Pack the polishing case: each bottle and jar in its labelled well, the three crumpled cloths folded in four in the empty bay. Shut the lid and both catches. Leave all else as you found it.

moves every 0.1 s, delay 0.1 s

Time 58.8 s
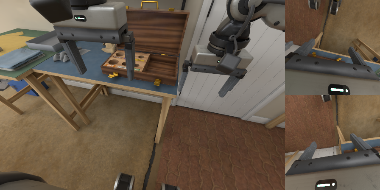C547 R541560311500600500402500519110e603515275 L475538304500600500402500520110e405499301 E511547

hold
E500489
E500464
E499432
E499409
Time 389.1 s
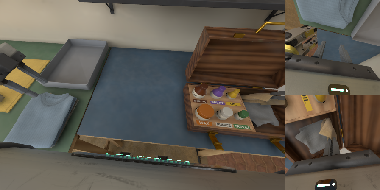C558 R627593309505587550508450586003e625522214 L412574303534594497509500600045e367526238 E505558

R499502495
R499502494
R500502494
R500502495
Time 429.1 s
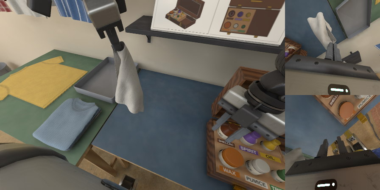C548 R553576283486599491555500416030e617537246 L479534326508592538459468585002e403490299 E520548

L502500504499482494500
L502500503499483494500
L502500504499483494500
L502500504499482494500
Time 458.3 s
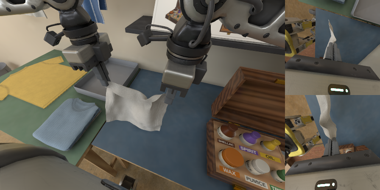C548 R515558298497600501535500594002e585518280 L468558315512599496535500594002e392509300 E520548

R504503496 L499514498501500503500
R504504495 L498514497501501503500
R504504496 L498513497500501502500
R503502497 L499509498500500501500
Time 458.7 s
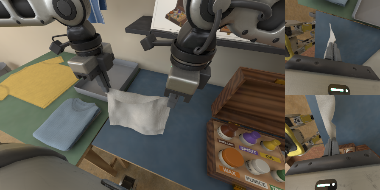C548 R516559296497600501535500594002e587517278 L468565314508600497535500594002e393510301 E520548

R502501498 L500505499500500501500
L500502500
L500501500
hold
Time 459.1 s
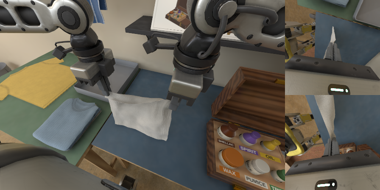C548 R517560295497600501535500594002e588518278 L467567314507600497535501594002e393510302 E520548

hold
hold
hold
hold
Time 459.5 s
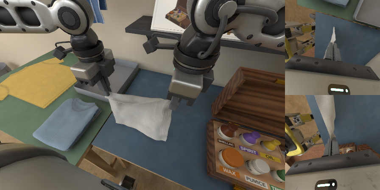C548 R517560295497600501535500594002e588518278 L467567314507600497535501594002e393510302 E520548

hold
hold
hold
hold
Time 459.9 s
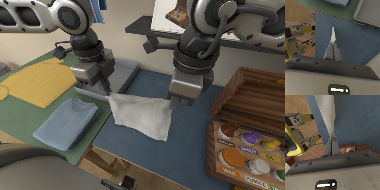C548 R517560295497600501535500594002e588518278 L467567314507600497535501594002e393510302 E520548

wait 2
R500502501 L500501502
R501504503 L501503503
R502507506 L502506506501500501500
R504509509 L503508508
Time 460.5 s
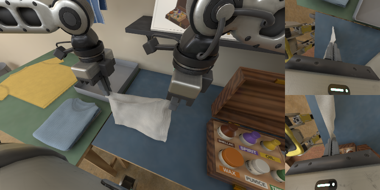C548 R517561295497600501535500594002e588518278 L468568314507600497535501594002e393511302 E520548

R504510511 L504510510
R504512512 L504511511
R505514512501500500500 L504513513
R506515513 L505515514
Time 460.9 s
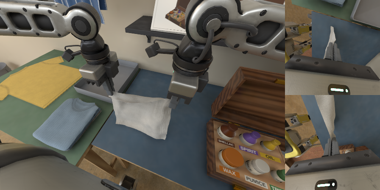C548 R519565300497600501535500594002e589521278 L469572319506600498535500594002e396511304 E520548

R505515514 L506516514
R505515514 L506515514e509501508
R505516514 L505515514e508500507
R505516514 L505516514e508500507
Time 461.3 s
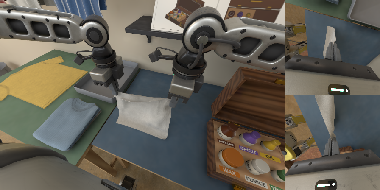C548 R521572306497600502535500594002e590525278 L471579325506600497535500594002e399512308 E520548

R505515514 L505516514e509503508
R506515515 L505515515
R506515515 L506515515
R505515515 L506515515
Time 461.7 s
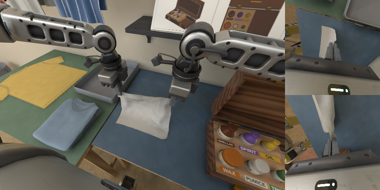C548 R524579312497600502535500594002e589529278 L474586331506600497535500594002e404513312 E520548

R505514515 L505514515
R505515515 L505514515
R506515514 L506515515
R506515514 L506515515
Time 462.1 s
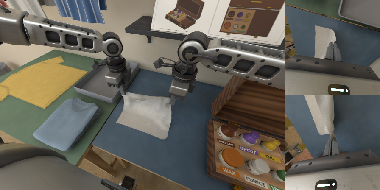C548 R526586319497600502535500594002e588532279 L476592338506600497535500594002e408516315 E520548

R505514514 L506514514
R505514514 L505514513
R505513513 L504512512
R504511510 L503510510e508503504
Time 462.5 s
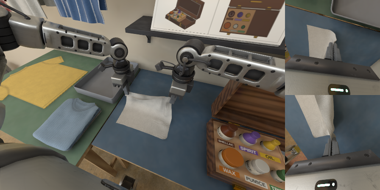C548 R528592325497600502535500594002e587535279 L478599344506600497535500594002e413519319 E520548

R502507506 L502507506e507500503
R501504503 L502504503
R500502501
hold
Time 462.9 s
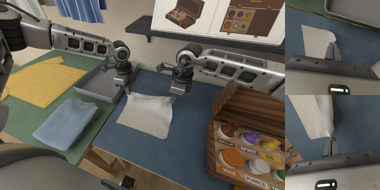C548 R530595328497600502535499594002e586537280 L480602347506600498535500594002e416519320 E520548

hold
hold
R499501497 L498501498
R498502493 L497502495
R496503487499499500500 L496503490
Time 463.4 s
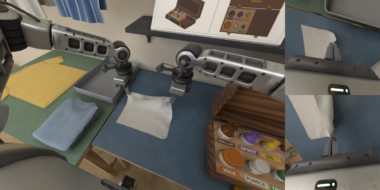C548 R529596328497600502535499594002e586537280 L479602347506600498535500594002e416519320 E520548

R494504483499499499500 L495503486501500501500
R494505481 L493504485
R494507481499499499500 L493505485
R494509482 L494507485
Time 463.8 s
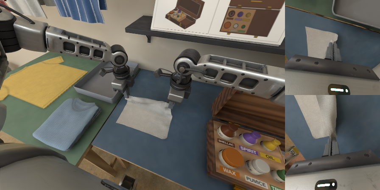C548 R527597321498600501534500594002e587538279 L477604341505600499535499594002e413520318 E520548

R494510483 L494508486
R494510483 L495508487
R494510483 L495508487
R495511485 L495508488e494510497
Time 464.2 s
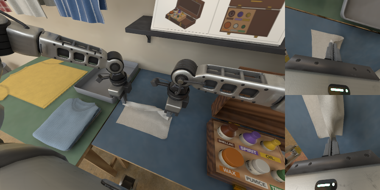C548 R525602313498600501534500594002e588540278 L475607335505600499535499594002e410521317 E520548

R496512487 L495508489
R496512488 L496508491
R496512489 L497509492
R496512491 L497509493
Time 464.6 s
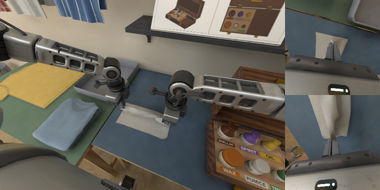C548 R523606307498600500534500594002e589543277 L473610330505600499535499594002e407524316 E520548

R496512492 L497509493
R497512492 L497509493
R497511492 L497508494
R498508494 L498506496
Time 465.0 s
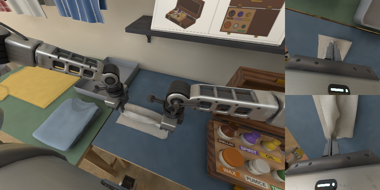C548 R521612303498600500534500594002e588546276 L471614327505600499535499594002e406526315 E520548

R498505496 L499504497
R499503498
hold
hold
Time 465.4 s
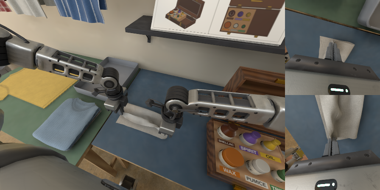C548 R520614301498600500534500594002e588548276 L471616326505600499535499594002e406527315 E520548

hold
R501501501 L500501500500500501500
R501503501 L500503500
R502505502 L501505500500500501500
R502505503 L501505501500500502500
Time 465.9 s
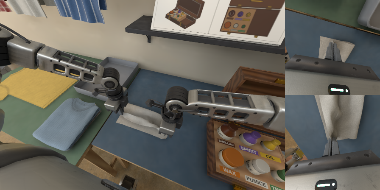C548 R520615302498600500534500594002e588548276 L471617326504600499534500594002e406527315 E520548

R502506503500501500500 L501505501501500502500
R501506502 L501506501501500502500
R501507501 L501507501
R501507501 L500507501500500502500
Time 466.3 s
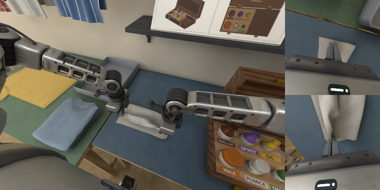C548 R521618303498600500535500594002e588549276 L471619326502600499534500594002e409528317 E520548

R501505500 L500505501e501507500
R500503500 L500503501e499509499
Le499505499
hold
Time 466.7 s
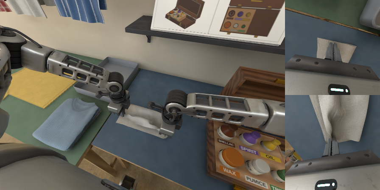C548 R521620303498600500535500594002e588550275 L471621327500600499534501594002e410530317 E520548

hold
hold
R500501499500500500510 L500501498500500500510
R499501498 L499501497501500500511
